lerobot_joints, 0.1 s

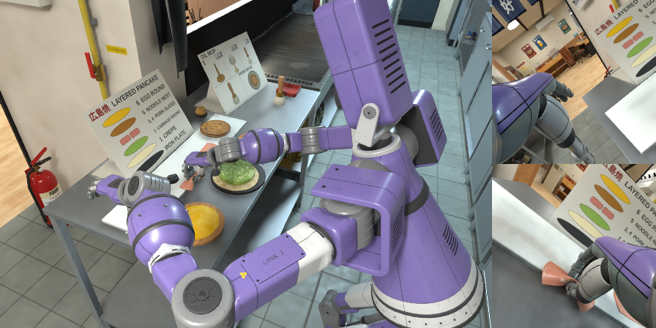R joints 83 17 -67 81 15 -63 53, 657 -5 23, 25 -1 -97, 95 17 25, 6, tips 16 40 122, 21 61 125, 4 61 124, -12 59 122. L joints 103 73 -73 107 50 -49 46, 601 336 190, 34 0 -94, -94 0 -34, 96, tips 15 12 123, 21 -106 124, 4 -106 125, -13 -107 122. Torso joints 423. Base. Camera -31 699 824, 44 -67 -60, -83 -56 2
{"right_j1.pos": 83.0, "right_j2.pos": 17.2, "right_j3.pos": -66.7, "right_j4.pos": 80.9, "right_j5.pos": 15.3, "right_j6.pos": -62.8, "right_j7.pos": 53.2, "right_grip.pos": 6, "right_thumb_x.pos": 16.0, "right_thumb_y.pos": 40.3, "right_thumb_z.pos": 121.9, "right_index_x.pos": 21.0, "right_index_y.pos": 61.1, "right_index_z.pos": 124.6, "right_middle_x.pos": 4.0, "right_middle_y.pos": 61.2, "right_middle_z.pos": 124.2, "right_ring_x.pos": -12.2, "right_ring_y.pos": 59.1, "right_ring_z.pos": 121.8, "left_j1.pos": 102.8, "left_j2.pos": 73.4, "left_j3.pos": -73.2, "left_j4.pos": 107.1, "left_j5.pos": 50.3, "left_j6.pos": -48.7, "left_j7.pos": 45.8, "left_grip.pos": 100, "left_thumb_x.pos": 15.1, "left_thumb_y.pos": 12.0, "left_thumb_z.pos": 123.1, "left_index_x.pos": 21.1, "left_index_y.pos": -105.7, "left_index_z.pos": 124.2, "left_middle_x.pos": 4.0, "left_middle_y.pos": -106.2, "left_middle_z.pos": 125.3, "left_ring_x.pos": -12.5, "left_ring_y.pos": -106.9, "left_ring_z.pos": 121.5, "t1.pos": 423.3, "forward.pos": 0.0, "left.pos": 0.0, "turn_left.pos": 0.0}

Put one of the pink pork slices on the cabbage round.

{"right_j1.pos": 86.7, "right_j2.pos": 14.2, "right_j3.pos": -65.7, "right_j4.pos": 73.9, "right_j5.pos": 25.6, "right_j6.pos": -66.0, "right_j7.pos": 46.3, "right_grip.pos": 2, "right_thumb_x.pos": 16.0, "right_thumb_y.pos": 42.3, "right_thumb_z.pos": 120.9, "right_index_x.pos": 21.0, "right_index_y.pos": 57.1, "right_index_z.pos": 123.6, "right_middle_x.pos": 4.0, "right_middle_y.pos": 59.9, "right_middle_z.pos": 124.0, "right_ring_x.pos": -12.2, "right_ring_y.pos": 57.1, "right_ring_z.pos": 121.8, "left_j1.pos": 102.8, "left_j2.pos": 73.4, "left_j3.pos": -73.2, "left_j4.pos": 107.0, "left_j5.pos": 50.3, "left_j6.pos": -48.7, "left_j7.pos": 45.7, "left_grip.pos": 100, "left_thumb_x.pos": 15.1, "left_thumb_y.pos": 12.0, "left_thumb_z.pos": 123.1, "left_index_x.pos": 21.1, "left_index_y.pos": -105.7, "left_index_z.pos": 124.2, "left_middle_x.pos": 4.0, "left_middle_y.pos": -106.2, "left_middle_z.pos": 125.3, "left_ring_x.pos": -12.5, "left_ring_y.pos": -106.9, "left_ring_z.pos": 121.5, "t1.pos": 423.2, "forward.pos": 0.0, "left.pos": 0.2, "turn_left.pos": 0.0}
